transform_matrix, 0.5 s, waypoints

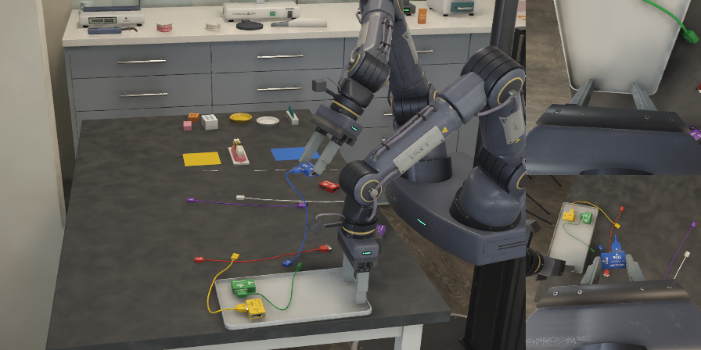R 513 134 1016, 58 8 -81, 14 -99 0, 44. L 505 342 837, 0 0 -100, -16 -99 0, 70. Camera 1091 1427 1616, -31 -86 -41, -94 34 1
right matrix: 0.803 0.145 0.577 0.513 0.119 -0.989 0.083 0.134 0.583 0.001 -0.812 1.016; gripper: 0.044
left matrix: 0.987 -0.160 0.003 0.505 -0.160 -0.987 0.000 0.342 0.003 -0.001 -1.000 0.837; gripper: 0.070

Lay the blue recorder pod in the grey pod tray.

right matrix: 0.803 0.145 0.578 0.512 0.118 -0.989 0.084 0.134 0.584 0.001 -0.812 1.016; gripper: 0.034
left matrix: 0.980 -0.200 0.000 0.473 -0.200 -0.980 0.006 0.352 -0.001 -0.006 -1.000 0.837
